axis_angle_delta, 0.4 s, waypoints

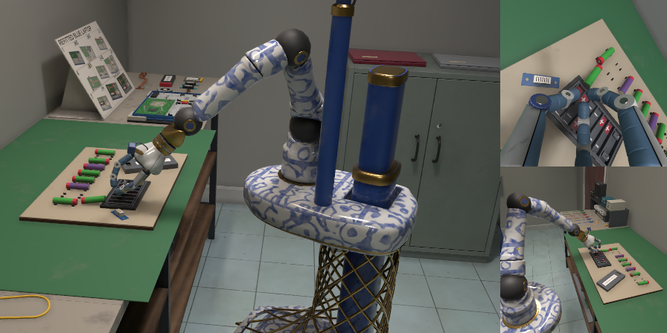R 385 494 62, 56 43 -71, 70 -71 13, 13, tips 0 -15 147, 12 7 146, -12 7 146. Base. Camera -529 1634 712, 40 -84 -37, -89 -45 5

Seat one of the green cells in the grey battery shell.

position: 6.2 3.6 -0.1; rotation: -0.92 0.11 0.38 18.0; gripper: 3.2; thumb: 0.0 -0.9 0.0; index: 0.8 0.5 0.0; middle: -0.8 0.5 0.0
base: 0.0 0.0 0.0
